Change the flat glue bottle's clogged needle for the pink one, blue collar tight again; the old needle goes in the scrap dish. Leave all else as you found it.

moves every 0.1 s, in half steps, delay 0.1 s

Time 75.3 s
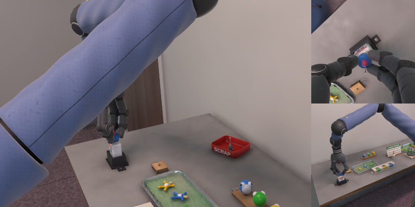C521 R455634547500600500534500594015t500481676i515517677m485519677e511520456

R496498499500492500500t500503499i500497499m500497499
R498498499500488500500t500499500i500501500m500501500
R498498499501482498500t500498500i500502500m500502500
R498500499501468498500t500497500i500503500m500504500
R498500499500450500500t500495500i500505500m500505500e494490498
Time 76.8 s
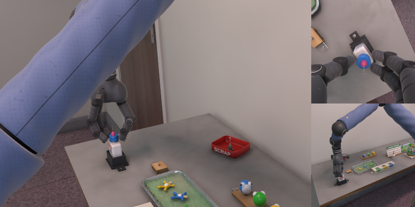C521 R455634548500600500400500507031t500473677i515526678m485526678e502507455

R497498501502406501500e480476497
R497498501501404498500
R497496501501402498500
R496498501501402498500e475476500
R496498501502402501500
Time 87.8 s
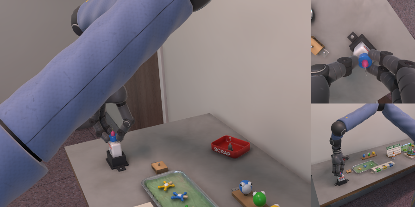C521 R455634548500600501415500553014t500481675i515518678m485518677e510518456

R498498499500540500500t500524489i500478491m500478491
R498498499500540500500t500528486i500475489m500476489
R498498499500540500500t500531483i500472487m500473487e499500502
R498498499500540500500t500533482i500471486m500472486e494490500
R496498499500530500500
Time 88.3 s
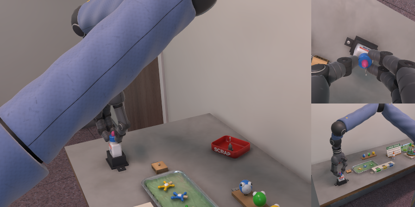C521 R456635548500600500438500578014t500481675i515518678m485518677e510518456

R498496499500520500500
R500498500500492500500
hold
hold
R497498501
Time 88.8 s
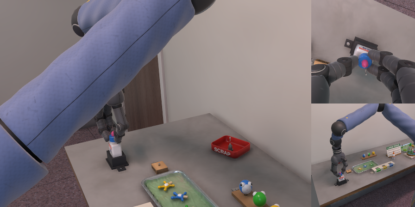C521 R455635548500600500438500578014t500481675i515518678m485518677e510519456

hold
R498498499501506498500
R498498499501516498500
R498498499498522499500
R498498499498524499500
R500498500500520500500
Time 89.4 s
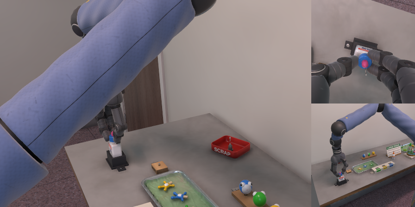C521 R455635547500600500450500587014t500481675i515516677m485519678e511520457

R500498500500514500500i500474488m500469486
R498498499501512498500
R498498499501510498500e497496501
R498498499500508500500
R500498500500508500500e494492500
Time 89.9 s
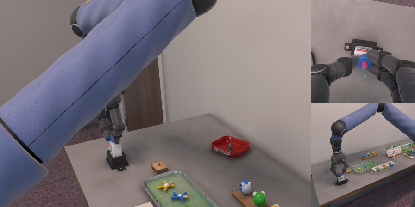C521 R455635547500600500458500591014t500481675i515515677m485519678e511520456

R500498500500508500500e492490499
Re497498501
hold
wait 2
R498498499500500500500
Ri500476489m500468485
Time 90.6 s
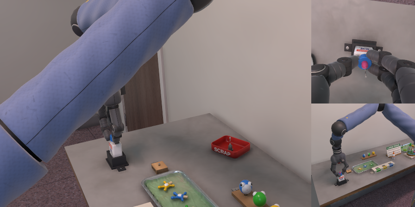C521 R455635547500600500460500592014t500481675i515515677m485519678e510518456

hold
hold
R498498499500500500500
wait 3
Rt500524489i500483493m500477490
R498498499499502497500t500507498i500495499m500493498
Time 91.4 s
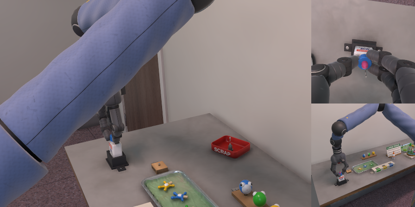C521 R455635547500600501459499591014t500481675i515516677m485520678e510518456

R498496499499504497500t500499500i500501500m500501500
Rt500498500i500502500m500502500
Rt500497499i500503499m500502499
Rt500496500i500505500m500503500
Rt500486500i500517500m500513500
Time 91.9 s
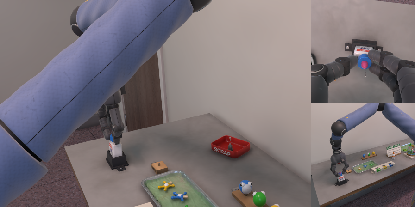C521 R456634547501600500461500592025t500475676i515521677m485524678e510518456

Rt500487501i500518501
Ri500512501
hold
hold
hold
hold
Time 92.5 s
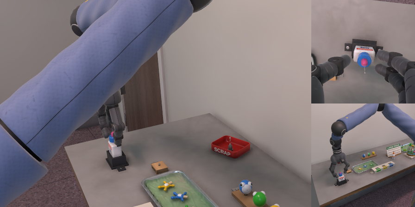C521 R455634547501600500461500592050t500464676i515536678m485536678e510518456

R497496501
R497490501
R498474499
R497454497
R497432497503500499500e491468478
R496422492507500498500e493460466
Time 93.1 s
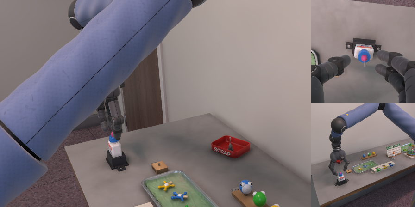C521 R455623547501600502461499592050t500464676i515536678m485536678e508513453

R492434480516500495500
R487450468526500492500
R487462464530500491500
R486468466530500491500
R489474471526500492500
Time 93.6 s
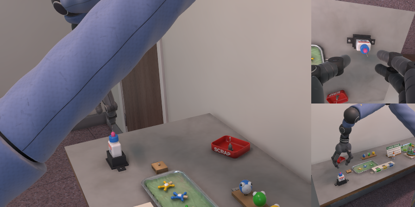C521 R453612540508597524460481590050t500464676i515536678m485536678e513506436

R489480477521500494500
R491486484514500496500e511496468
R495490490507500498500e507496479
R496494494503500499500
hold
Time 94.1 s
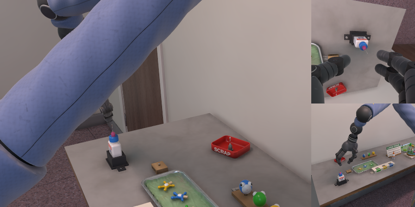C521 R452608536511593536459471587050t500464676i515536678m485536678e515504428

hold
hold
hold
hold
hold
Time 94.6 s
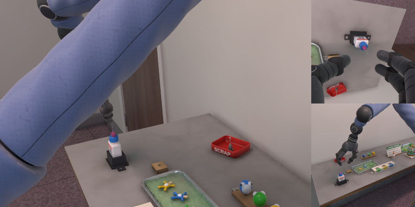C521 R452608536511593536459471587050t500464676i515536678m485536678e515504428

hold
hold
hold
hold
hold
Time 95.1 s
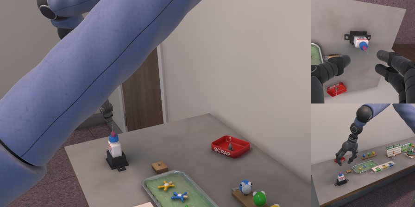C521 R452608536511593536459471587050t500464676i515536678m485536678e515504428

done
